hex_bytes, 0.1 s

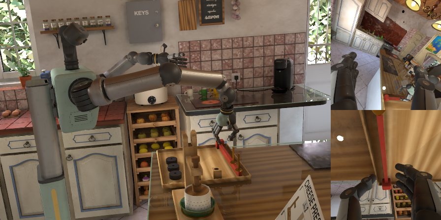R 251 569 1531, -3 97 24, -100 -1 -9, 44, tips 0 -31 145, 23 30 147, 0 30 146, -23 30 147. L 89 219 1933, 98 7 -16, -12 -44 -89, 126, tips 0 76 145, 23 -74 147, 0 -74 147, -23 -74 147. Base. Camera 675, -2 26 97, 100 7 0

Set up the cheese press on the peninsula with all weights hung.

8097EA85B800800800AC28008187FA8007EB801800800800800800800800800800800800800000800800800800800800800800800800800800800800800
